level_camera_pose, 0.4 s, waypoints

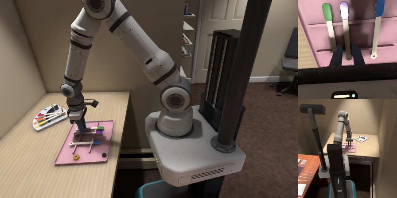R -334 570 682, 0 100 -1, 6 -1 -100, 22. Base. Camera 615, -1 51 86, 100 2 0
R416642421500600499506499400022 B500500500

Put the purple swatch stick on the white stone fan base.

R417647420500600499506499400022
